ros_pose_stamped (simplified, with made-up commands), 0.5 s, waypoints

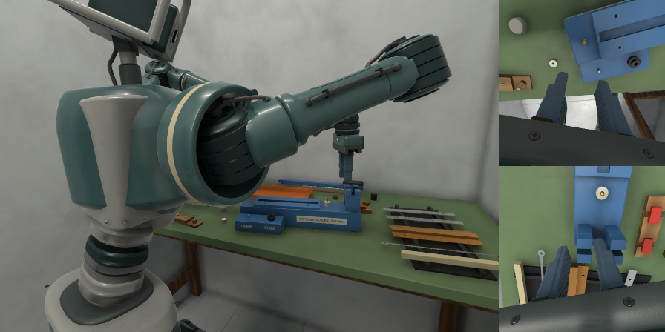R 516 -224 177, 0 0 -100, 77 64 0, 28. L 390 66 198, 0 0 -100, -6 -100 0, 33. Base. Camera -208 -491 391, 73 65 -23, 65 -76 -6
right_pose: {position: {x: 0.5160, y: -0.2240, z: 0.1774}, orientation: {x: 0.423, y: 0.906, z: -0.002, w: 0.001}}
right_gripper: {position: 0.0279}
left_pose: {position: {x: 0.3905, y: 0.0655, z: 0.1976}, orientation: {x: -1.000, y: 0.029, z: -0.001, w: 0.001}}
left_gripper: {position: 0.0328}
base: {forward: 0.0000, left: 0.0000, turn_left: 0.000}

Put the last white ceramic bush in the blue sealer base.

right_pose: {position: {x: 0.5079, y: -0.3298, z: 0.1877}, orientation: {x: 0.423, y: 0.906, z: -0.004, w: 0.000}}
left_pose: {position: {x: 0.3374, y: 0.1273, z: 0.0695}, orientation: {x: -0.999, y: 0.050, z: 0.002, w: 0.001}}
left_gripper: {position: 0.0318}
base: {forward: 0.0002, left: 0.0002, turn_left: 0.000}
